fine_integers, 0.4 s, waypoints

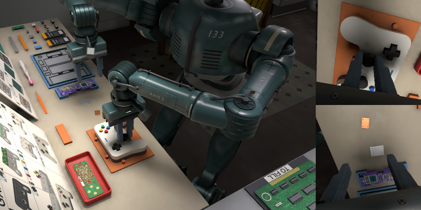R 349 -248 121, 0 0 -100, 94 -34 0, 60. L 426 -22 56, 0 0 -100, 94 -33 0, 19. Base. Camera 907 441 725, -62 -45 -64, -62 78 5
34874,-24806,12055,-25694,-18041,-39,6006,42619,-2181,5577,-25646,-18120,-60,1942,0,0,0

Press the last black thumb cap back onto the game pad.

34879,-24807,12031,-25693,-18045,-37,6064,42537,-2230,5256,-25668,-18135,-55,42,-10,-6,0
